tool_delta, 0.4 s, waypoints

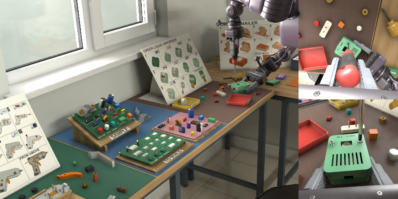R 441 721 1982, -81 45 -38, -42 1 91, 66. L 397 530 1994, 1 100 0, 60 -1 80, 33. Base. Camera 1478, -2 36 93, 100 6 0

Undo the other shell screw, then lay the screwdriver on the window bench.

R500500500500500500490 L497495503501500404490 B500500500
